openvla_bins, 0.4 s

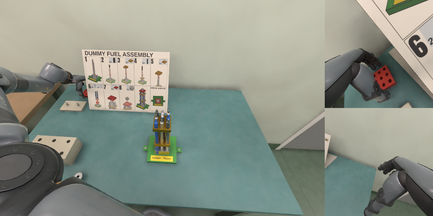R 409 -89 261, -25 61 75, 22 -72 66, 96, tips 17 -13 122, 29 106 123, 6 107 125, -18 107 121. L -449 -100 823, 2 68 73, -17 73 -67, 69, tips 17 -4 123, 27 -89 125, 6 -91 124, -13 -40 67. Base. Head 22 47. Camera 563, 0 -68 -74

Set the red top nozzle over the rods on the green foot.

128 128 128 128 128 128 255 128 128 128 128 128 128 128 128 128 128 128 128 128 131 132 128 128 128 108 128 127 128 128 131 128 128 130 129 128 128 128 128 128 128 128 128
